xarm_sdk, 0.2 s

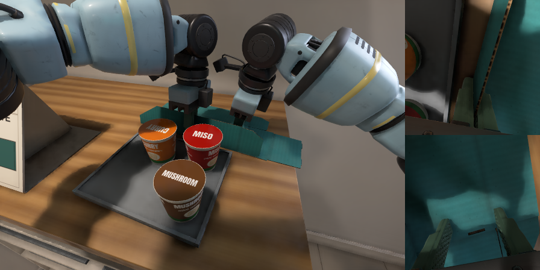R 626 -71 900, 22 9 -97, 91 -38 17, 54. L 594 52 897, -13 5 -99, 92 -37 -14, 1. Base. Head 3 38. Camera 244 4 1161, 79 4 -61, 5 -100 0
right.set_servo_cartesian([625.6, -70.6, 900.0, 170.0, -9.8, 68.9])
right.set_gripper_position(420)
left.set_servo_cartesian([593.9, 52.2, 896.6, -171.8, 0.0, 68.3])
left.set_gripper_position(11)
base.move(0.0, 0.0, 0.0)
head.move(2.9, 38.0)

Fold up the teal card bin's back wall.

right.set_servo_cartesian([628.0, -70.5, 889.5, 170.1, -9.2, 69.0])
right.set_gripper_position(430)
left.set_servo_cartesian([597.8, 51.9, 896.1, -172.1, -0.2, 68.4])
left.set_gripper_position(119)
base.move(-0.1, 0.2, 0.0)
